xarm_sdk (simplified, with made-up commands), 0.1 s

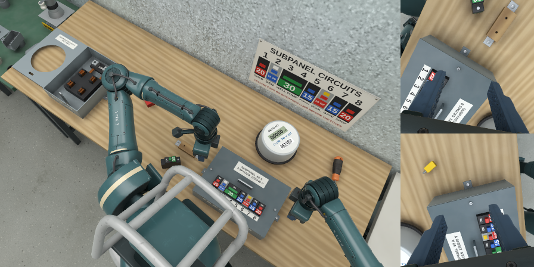R 403 -126 1040, 0 0 -100, -97 -25 0, 55. L 311 207 1038, -1 0 -100, 82 57 -1, 55. Base. Camera 52 -62 1977, 28 31 -91, 76 -65 1
right.set_servo_cartesian([403.1, -125.7, 1039.6, 179.7, -0.2, -75.4])
right.set_gripper_position(423)
left.set_servo_cartesian([310.8, 206.5, 1038.5, -179.7, -0.4, 124.7])
left.set_gripper_position(423)
base.move(0.0, 0.0, 0.0)

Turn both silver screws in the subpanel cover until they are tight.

right.set_servo_cartesian([404.0, -127.6, 1044.6, 179.7, -0.3, -75.4])
left.set_servo_cartesian([310.1, 208.8, 1043.4, -179.6, -0.7, 124.7])
base.move(-0.1, 0.1, 0.0)
